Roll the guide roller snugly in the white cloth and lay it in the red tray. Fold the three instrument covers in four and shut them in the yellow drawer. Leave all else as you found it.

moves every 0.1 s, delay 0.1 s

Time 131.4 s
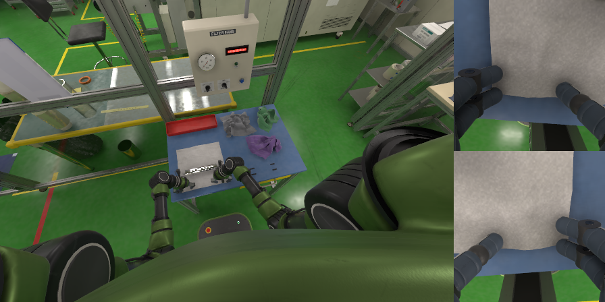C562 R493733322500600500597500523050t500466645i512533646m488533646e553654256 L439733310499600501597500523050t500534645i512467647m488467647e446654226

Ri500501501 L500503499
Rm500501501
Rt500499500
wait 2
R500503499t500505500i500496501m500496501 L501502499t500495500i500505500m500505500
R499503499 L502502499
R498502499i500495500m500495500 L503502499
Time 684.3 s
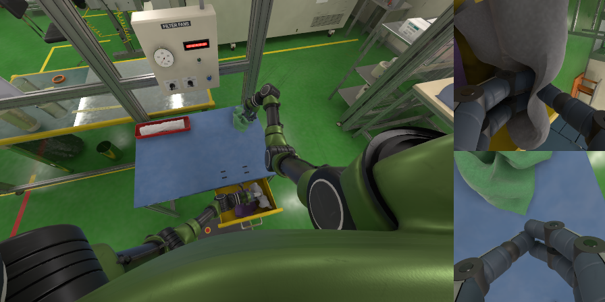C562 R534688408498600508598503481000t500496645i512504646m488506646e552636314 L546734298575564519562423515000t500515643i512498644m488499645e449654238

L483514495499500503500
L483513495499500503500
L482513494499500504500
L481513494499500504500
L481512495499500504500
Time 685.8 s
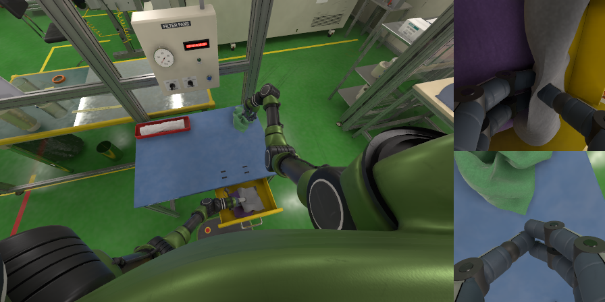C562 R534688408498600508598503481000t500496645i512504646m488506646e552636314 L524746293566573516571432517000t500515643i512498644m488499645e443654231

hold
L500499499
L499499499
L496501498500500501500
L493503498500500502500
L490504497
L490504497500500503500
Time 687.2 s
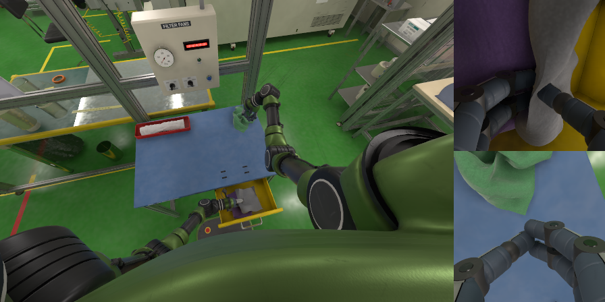C562 R534688408498600508598503481000t500496645i512504646m488506646e552636314 L520748292564575516573434517000t500515643i512498644m488499645e442654229

L498499499499500500500t500493498i500498499m500499498
L498498499t500505502i500483502m500483501
L498498499499500501500t500510503i500479503m500478502
L498498499t500513503i500479502m500478501
L498498499t500508501i500489501m500487501
L498498499m500495500
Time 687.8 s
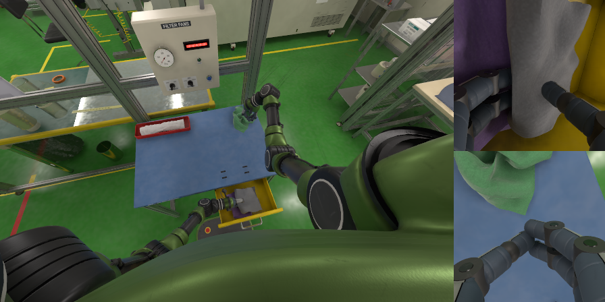C562 R534688408498600508598503481000t500496645i512504646m488506646e552636314 L520747291563576515574435518029t500524645i512478646m488478646e441654228

L498498499500499501500
hold
hold
hold
L494489498499501501500
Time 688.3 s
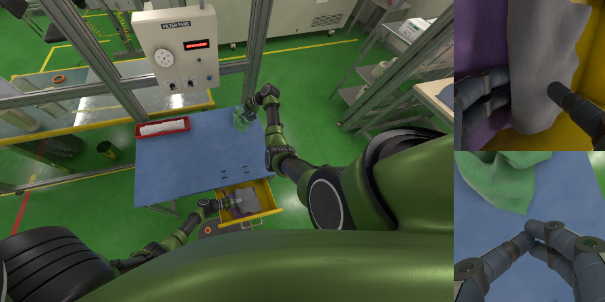C562 R534688408498600508598503481000t500496645i512504646m488506646e552636314 L519747291562577515574436519033t500526645i512476646m488476646e441654227

L489479496499501503500
L486470495499501505500
L487467495499500508500
L489465496498500510500
L491464497497500512500
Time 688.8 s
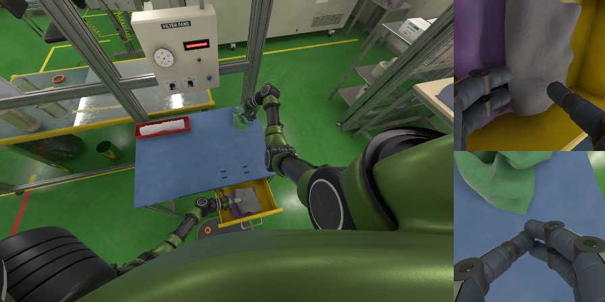C562 R534688408498600508598503481000t500496645i512504646m488506646e552636314 L515736290556582513580443519033t500526645i512476646m488476646e435652217

L493464498497500512500
L495463499497500512500
L496463499497500512500
L496465499497500512500
L496475498498500509500
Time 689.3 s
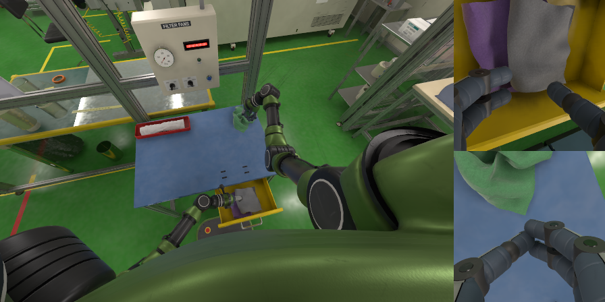C562 R534688408498600508598503481000t500496645i512504646m488506646e552636314 L512723290542590510588457521033t500526645i512476646m488476646e430651211

hold
hold
L500499499
hold
hold
R499501499500501500500 L488488501499498503500t500496500i500505500m500505500
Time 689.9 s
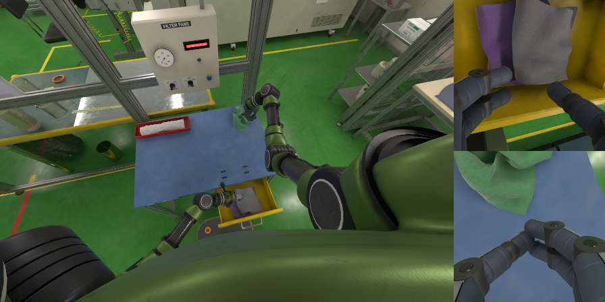C562 R534688408498600508598503481000t500496645i512504646m488506646e552636314 L511718289537593508590462521033t500526645i512476646m488476646e430650211

R499504499 L477477504498497506500
R498506499500502500500 L467467506497496508500t500496500
R498506499 L464465506497496509500t500496500i500505500m500505500
R497506500499502500500 L463465506497496509500t500496500i500505500m500505500
R498507500 L463466506497496509500t500496500
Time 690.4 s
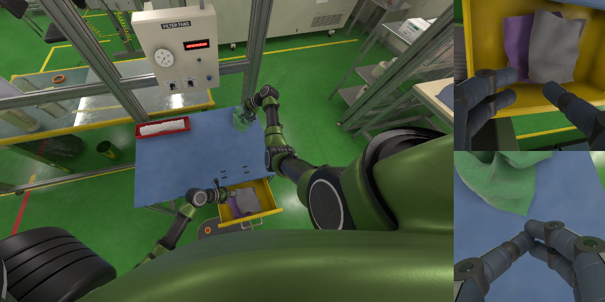C562 R534691408498600508598503479000t500496645i512504646m488506646e551636314 L499707292527596507592472527020t500520645i512482647m488482646e431649206

R498506500499502500500 L462469507497496509500t500496500i500505500m500505500
R498507499 L461472508497496509500t500496500i500505500m500505500
R498506499500502500500 L459477510497495508500t500496500i500505500m500505500
R497506499500502500500 L457482512498493506500t500496500i500505500m500505500
R497506499 L455487513498492505500t500496500i500505500m500505500
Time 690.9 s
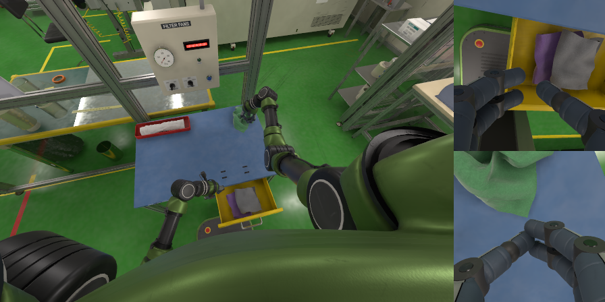C562 R533694409499600507597503476000t500496645i512504646m488506646e551636314 L482696296516599504593484534008t500514645i512489647m488489647e437649203

R497506500499502500500 L454490514498492505500t500496500i500505500m500505500
R497506500 L453492515498493505500t500496500i500505500m500505500
R497505500499502500500 L452493516498493505500t500496500i500504500m500504500
R497506500499502500500 L452493516499492505500t500496500i500503500m500503500
R497506500 L452493515499492505500t500496500
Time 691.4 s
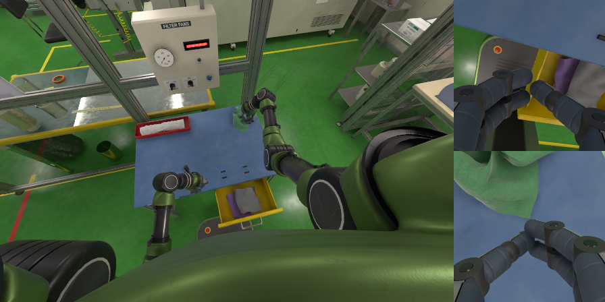C562 R531697409499600505596503473000t500496645i512504646m488506646e550636315 L461692303509600503588491546000t500508645i512495647m488495647e445651207

R497506500499502500500 L453493515498492505500t500495498i500505498m500505498
R497505499 L452493515498493505500t500487493i500512494m500512494
R498505499499502500500 L452493515498493505500t500479487i500518490m500518490
R498506500 L452494515498492505500t500485491i500513493m500513493
R498506501500502500500 L453494515499492504500t500492496i500507497m500507497
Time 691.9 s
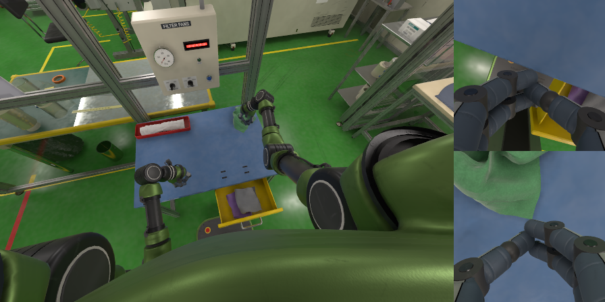C562 R531699409499600504596502471000t500496645i512504646m488506646e550635316 L442689309503600501584497555000t500503643i512499645m488499645e448653217

R497507500499502500500 L452495515499492503500t500499501i500501500m500501500
R497507500499503499500 L452496515499493502500t500502502i500499501m500499501
R497507500499503499500 L451498515500493502500
R497508500499503499500 L451499515500494501500t500501500
R497508500499502500500 L451499515500493501500
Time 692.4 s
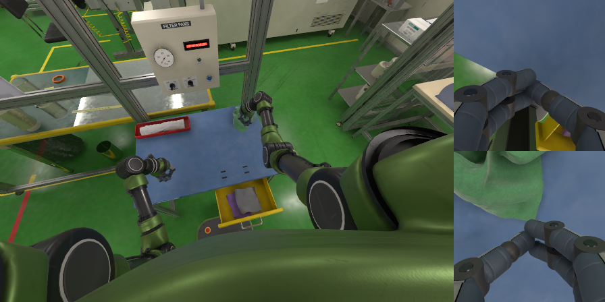C562 R529703410500600502595501468000t500496645i512504646m488506646e549634317 L422688316500600500578500563000t500506645i512497646m488497646e446654229

R498508500499502500500 L452499514500493501500
R498507500499503500500 L452499514500493501500t500499499
R498507500499503500500 L452499514500494501500
R497507500499503500500 L454499514500494500500
L467499510
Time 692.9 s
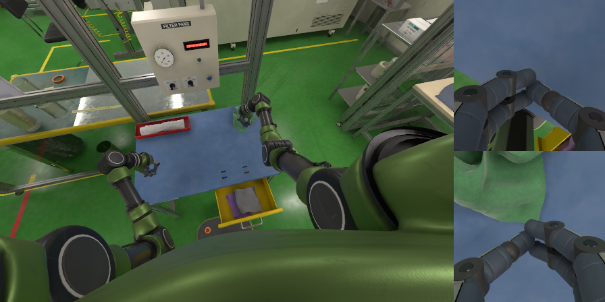C562 R528707410500600500593500464000t500496645i512504646m488506646e549632318 L400688322500600500571500571000t500506644i512497646m488497646e438654241

hold
R500500498 L495500500500499501500
L500499499
Lt500499500
Li500501499m500501499
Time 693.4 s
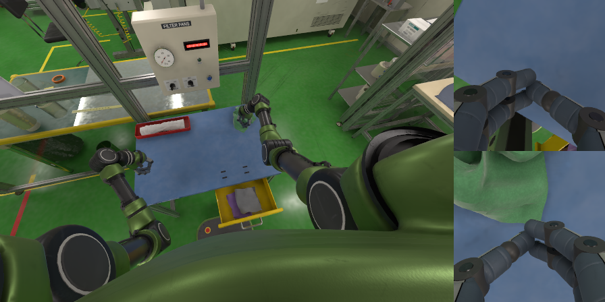C562 R528707410500600500593500463000t500496645i512504646m488506646e549632319 L398688323500600500570500572000t500506644i512497646m488497646e436653244

hold
hold
L501500500
hold
hold
hold
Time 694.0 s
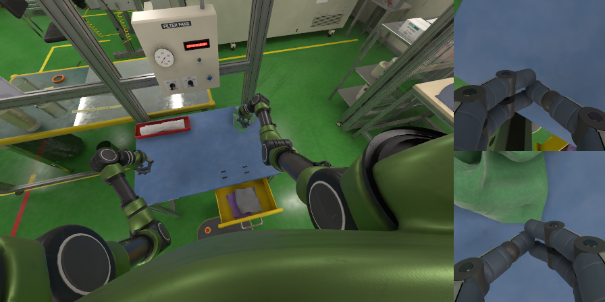C562 R528707410500600500593500463000t500496645i512504646m488506646e549632319 L398688324500600500570500572000t500505644i512497646m488497646e436653244

hold
R500501499 L500502499
R500507499e500507502 L500508499e499509501
R500517499e500516502 L500518499e499518501
R500526498e500524502 L500526499e500526501
R500529499e500525503 L500530499e500527500
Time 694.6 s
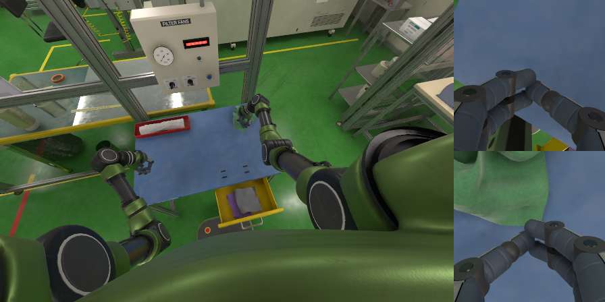C562 R528708410500600500593500463000t500496645i512504646m488506646e549632319 L398689324500600500570500572000t500505644i512497646m488497646e436653244

R500528499e500524503 L500529499e500527500
R500522499e500525501 L501523499e499526501
R500513499e500519501 L501513499e499519502
hold
R501500499 L500500499
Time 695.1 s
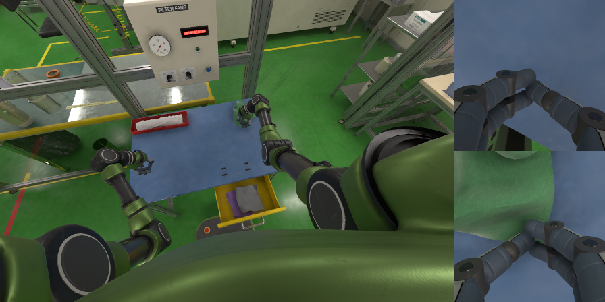C562 R528707410500600500593500463000t500496645i512504646m488506646e549632318 L398688324500600500570500572000t500505644i512497646m488497646e436653243

hold
hold
hold
hold
hold
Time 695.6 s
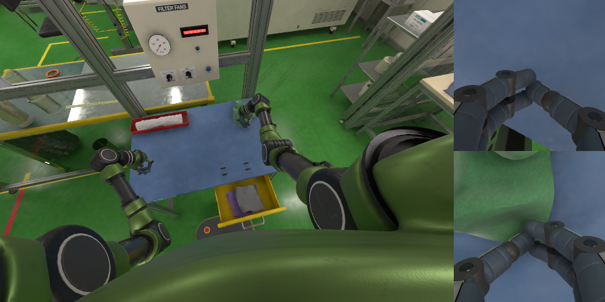C562 R528707410500600500593500463000t500496645i512504646m488506646e549632319 L398688324500600500570500572000t500505644i512497646m488497646e436653244

hold
R500500499
R500501499
R500502499
R500502499
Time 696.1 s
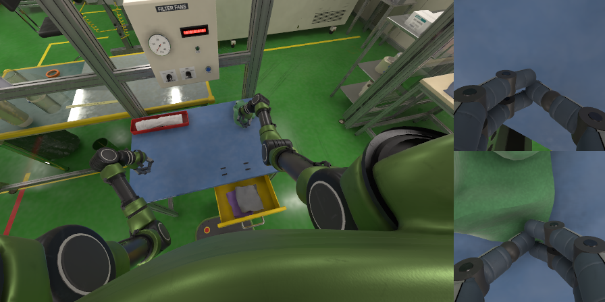C562 R528708410500600500593500463000t500496645i512504646m488506646e549632319 L398688324500600500570500572000t500505644i512497646m488497646e436653244

R500502499
R500502499
R500502498t500504499
R500502498t500512495i500492496m500493496
Rt500519490i500485493m500486493
